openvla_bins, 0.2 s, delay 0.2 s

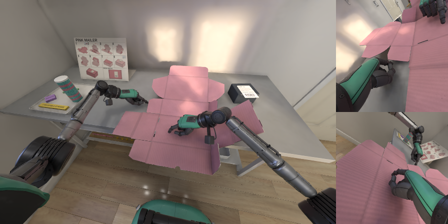R 70 111 554, -9 65 76, -92 -34 18, 0, tips 33 78 94, 29 110 120, 5 40 64, -9 37 59, -22 38 54. L -182 -41 695, 25 59 77, -88 47 -7, 0, tips 33 -78 95, 28 -107 124, 5 -40 64, -10 -37 59, -22 -37 55. Base. Head 10 38. Camera 1264, -3 -68 -73

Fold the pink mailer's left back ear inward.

128 128 128 128 128 128 0 128 128 128 128 129 128 128 128 128 128 128 128 128 128 128 135 130 116 131 134 122 0 128 128 128 128 129 128 128 128 128 128 128 128 128 128 128 128 128 128 128 128
